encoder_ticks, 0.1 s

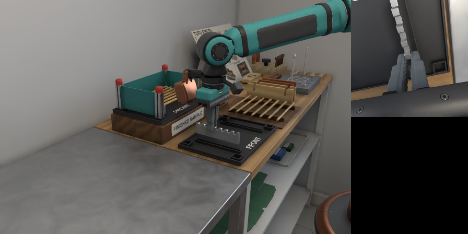R joints -58 11 91 0 78 49, 442 601 67, 0 0 -100, -16 99 0, 8. Base. Camera -117 1295 439, 67 -65 -36, -70 -71 -1
1391,2178,3078,2046,2933,2600,8,0,0,2048

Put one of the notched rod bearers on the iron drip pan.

1388,2185,3078,2048,2926,2586,0,0,0,2048
